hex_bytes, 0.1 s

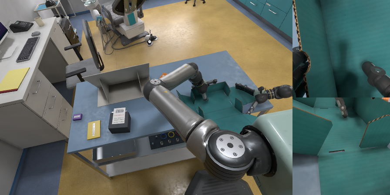R 481 872 604, -93 37 10, 4 -17 99, 126, tips 0 -102 125, 23 103 128, 0 102 129, -23 102 129. L 292 864 670, 44 89 13, -8 19 -98, 64, tips 0 42 145, 23 -41 147, 0 -40 147, -23 -40 147. Base. Camera 893, -10 78 61, 99 13 0

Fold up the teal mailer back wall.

8327ED8687F180680C00080080080080080080080080080080080080080080080080080080070A800800800800800800800800800800800800800800800
